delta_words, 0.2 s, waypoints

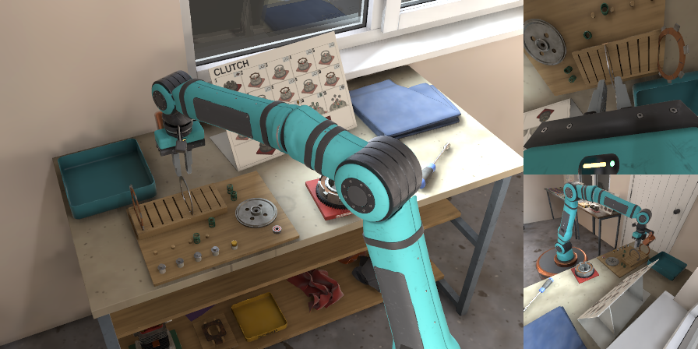R -220 951 1141, -2 100 -1, -92 -3 -40, 16. Camera 1103, -2 65 76, 100 2 0

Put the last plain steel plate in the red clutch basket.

R down 2
